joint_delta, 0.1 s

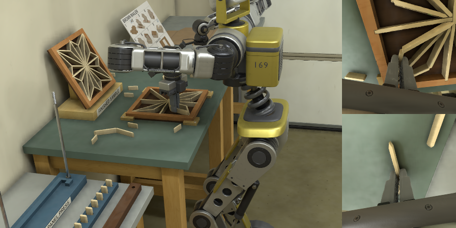R joints 65 102 -83 138 -100 74 16, 244 -363 16, 0 0 -100, 37 -93 0, 5. L joints 99 23 -107 134 -92 74 -93, 251 57 38, -1 1 -100, -38 -93 0, 5. Torso joints 372. Base. Camera -248 1648 815, 28 -86 -43, -96 -28 -6

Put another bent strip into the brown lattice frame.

R500500500500500500500495 L498504496503488496492495 B500500500
